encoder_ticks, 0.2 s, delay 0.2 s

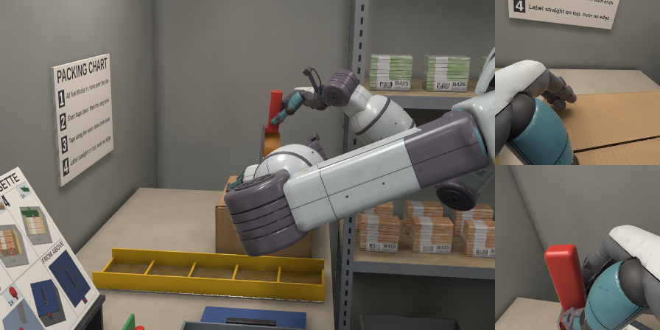R joints 31 39 3 117 6 -80 91, 727 -495 314, 74 15 -66, 31 -94 14, 16, tips 22 36 153, 29 73 155, 5 72 155. L joints 80 26 -90 113 11 -67 129, 654 -178 163, 24 -63 -74, -96 -26 -9, 119, tips 22 10 152, 30 -130 153, 6 -131 155. Torso joints 541. Base. Camera 107 1297 660, 36 -90 -25, -93 -37 1
2398,2493,2086,3385,2115,1135,3087,16,22,36,153,29,73,155,5,72,155,2954,2341,1020,3334,2173,1286,3513,119,22,10,152,30,-130,153,6,-131,155,541,0,0,2048

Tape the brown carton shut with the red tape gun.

2408,2448,2145,3391,2217,1029,3131,2,22,62,144,29,58,148,6,61,150,2952,2340,1018,3326,2176,1290,3511,118,18,7,151,30,-130,153,3,-132,155,541,0,0,2048
